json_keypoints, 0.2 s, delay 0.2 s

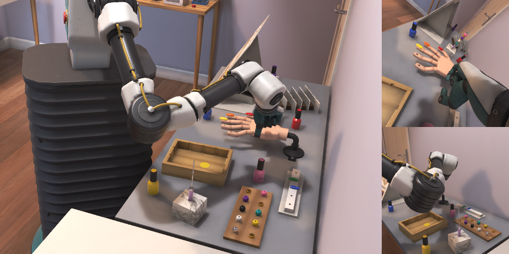R 433 -332 99, 1 2 -100, 59 81 3, 11, tips 17 29 106, 18 66 108, 6 44 74, -10 40 66, -21 39 60. Camera -132 -1349 761, 28 82 -50, 96 -28 7
{"arm": {"points": [431.8, -334.9, 219.3, 424.5, -344.4, 99.0, 442.3, -319.7, 99.8], "thumb": [17.0, 29.0, 106.1], "index": [17.5, 65.5, 107.6], "middle": [6.0, 43.5, 74.4], "ring": [-10.0, 40.4, 66.2], "little": [-21.2, 38.8, 59.8]}}

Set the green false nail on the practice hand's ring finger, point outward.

{"arm": {"points": [474.4, -439.1, 207.1, 467.7, -448.9, 86.7, 485.0, -423.8, 87.6], "thumb": [17.9, 28.7, 106.9], "index": [17.6, 65.2, 107.4], "middle": [5.7, 43.6, 73.9], "ring": [-10.0, 40.4, 66.4], "little": [-20.9, 38.8, 59.7]}}
